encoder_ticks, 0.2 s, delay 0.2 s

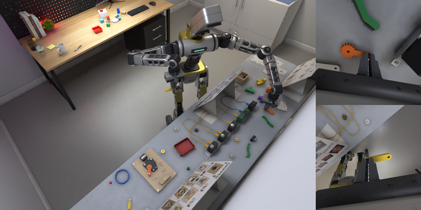R joints 124 60 -98 112 -66 103 47, 370 -259 347, 0 0 -100, 10 -99 0, 4. L joints 79 57 -105 66 95 -65 -32, 485 443 24, 0 0 -100, -65 -76 0, 4. Torso joints 437. Base. Camera 1252 -519 1303, -62 10 -78, 22 97 -5
3457,2734,932,3320,1292,3225,2585,4,2947,2701,851,2800,3125,1305,1681,4,437,0,0,2048

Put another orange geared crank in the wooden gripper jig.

3457,2734,932,3320,1292,3225,2585,0,3025,2745,879,2887,3104,1209,1724,0,438,0,0,2048
